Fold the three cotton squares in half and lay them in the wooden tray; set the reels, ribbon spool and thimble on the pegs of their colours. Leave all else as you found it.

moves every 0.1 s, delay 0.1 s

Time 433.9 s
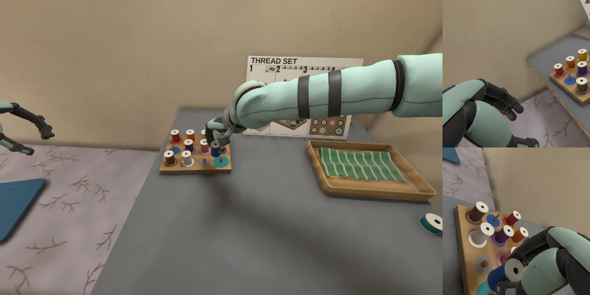C544 R491583339494600501436496577023t513520605i518556605m503556605e574517287 L407555311533594500503499400036t513485604i518436605m503436605e372516216 E500528

R462499516502503500500
R463499516501504500500
R463499517501504501500
R464499517502503501500
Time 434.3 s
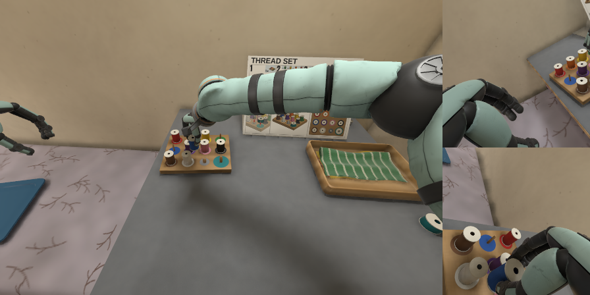C544 R472584348495600501441496580023t513520605i518556605m503556605e551524291 L407555311533594500503499400036t513485604i518436605m503436605e372516216 E500528

R465500517502503500500
R470503516501502500500
R476507513
R483509510
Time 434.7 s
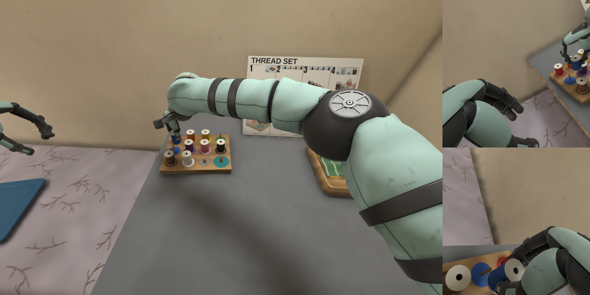C544 R460585354495600501443496582023t513520605i518556605m503556605e537531291 L407555311533594500503499400036t513485604i518436605m503436605e372516216 E500528

R489508507502501500500
R494505504
hold
Rt501510498i499492498m500498499
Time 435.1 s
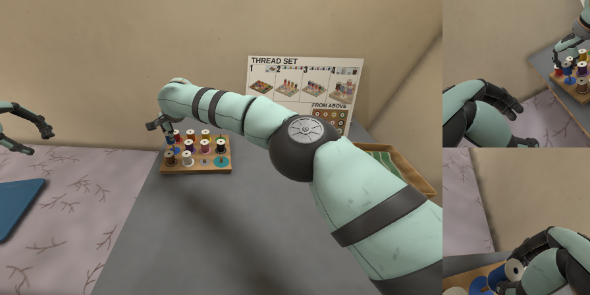C544 R455588357495600502443495582023t513520605i518556605m503556605e527539288 L407555311533594500503499400036t513485604i518436605m503436605e372516216 E500528

hold
hold
hold
R503498497
